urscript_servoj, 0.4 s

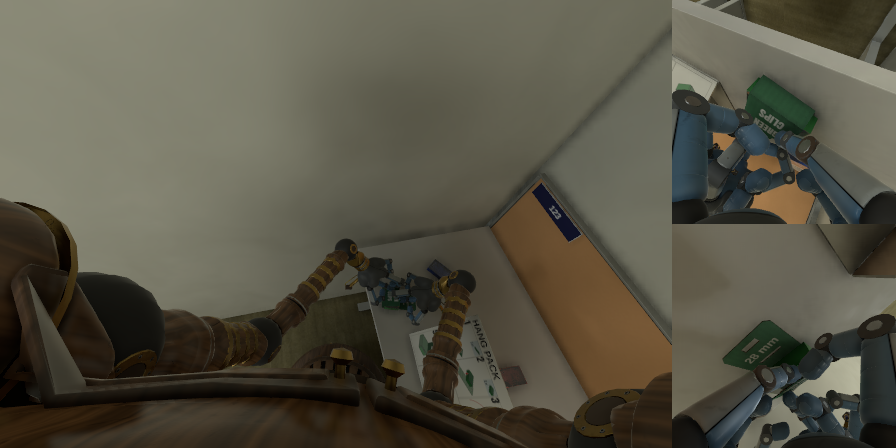R joints 44 -8 -25 87 22 -93 -119, 432 -196 22, -7 47 -88, -13 87 48, 0, tips 0 18 166, 34 0 132, 0 34 132, -34 0 132. L joints -16 4 -8 71 48 -70 -92, 466 -138 47, -13 -70 -70, 14 69 -71, 10, tips 0 -4 176, 34 0 132, 0 -34 132, -34 0 132. Torso joints 691. Base. Camera 99 12 1088, 51 10 -85, 20 -98 0
servoj([0.7634, -0.1464, -0.4410, 1.5155, 0.3795, -1.6172, -2.0713]) # right
rq_move(255) # right
set_thumb([0.000, 0.018, 0.166]) # right
set_index([0.034, 0.000, 0.132]) # right
set_middle([0.000, 0.034, 0.132]) # right
set_ring([-0.034, 0.000, 0.132]) # right
servoj([-0.2836, 0.0699, -0.1348, 1.2395, 0.8370, -1.2283, -1.6087]) # left
rq_move(242) # left
set_thumb([0.000, -0.004, 0.176]) # left
set_index([0.034, 0.000, 0.132]) # left
set_middle([0.000, -0.034, 0.132]) # left
set_ring([-0.034, 0.000, 0.132]) # left
set_torso([0.691])
set_base([0.000, 0.000, 0.0000])

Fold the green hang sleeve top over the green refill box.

servoj([0.7602, -0.1539, -0.4465, 1.5107, 0.3708, -1.5967, -2.0591]) # right
rq_move(211) # right
set_thumb([0.000, -0.020, 0.187]) # right
set_middle([0.000, 0.033, 0.133]) # right
servoj([-0.2844, 0.0730, -0.1360, 1.2394, 0.8313, -1.2335, -1.6042]) # left
rq_move(230) # left
set_thumb([0.000, 0.005, 0.181]) # left
set_torso([0.690])
set_base([0.000, 0.000, 0.0005])
